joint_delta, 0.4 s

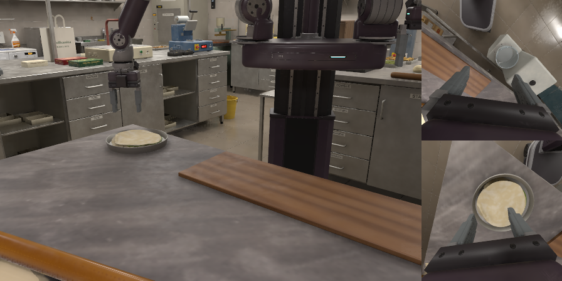R joints 75 39 36 76 1 28 -85, 171 -596 117, 1 0 -100, -15 99 0, 70. L joints 9 9 9 128 0 33 -9, 341 234 302, 0 0 -100, 0 100 0, 94. Torso joints 872. Base. Camera 1292 -108 408, -93 -17 -32, -18 98 -1

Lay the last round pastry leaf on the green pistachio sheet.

R583364538629493467543524 L499500500500500500500500 B500500500
